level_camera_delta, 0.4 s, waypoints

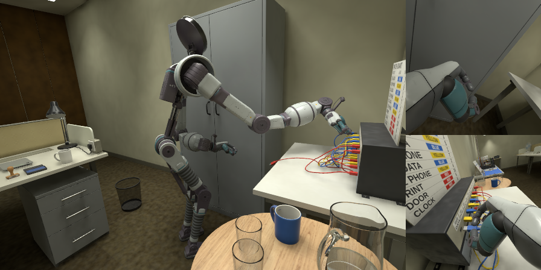R 803 326 1087, 49 73 -49, -70 -1 -71, 0, tips 25 45 133, 31 73 136, 9 56 79. L 211 495 1373, 82 49 -28, -32 -1 -95, 5, tips 24 -40 133, 26 -77 135, 8 -54 93. Base. Camera 1251, -2 24 97, 100 7 0

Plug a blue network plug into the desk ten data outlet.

R505501498508506509500t504519489i500483489m500500500 L500500500t500500500i499500501m500500500 B500500500
